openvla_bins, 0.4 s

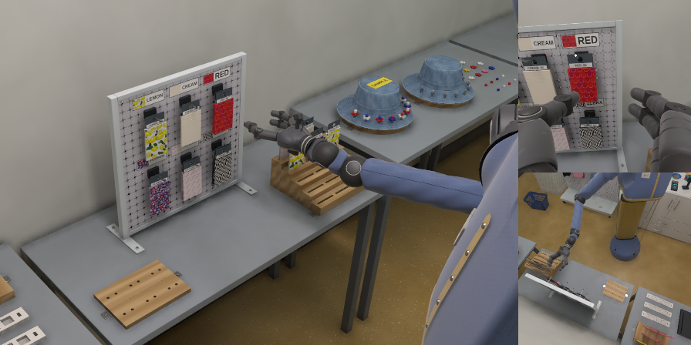R 13 -156 1991, -68 -40 61, 72 -25 65, 85, tips 0 -54 177, 15 53 178, -15 53 178. Base. Camera 2076, 5 -83 -56

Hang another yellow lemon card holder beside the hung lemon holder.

195 145 165 126 131 126 141 128 128 127 128 129 128 128 127 128 128 128 128
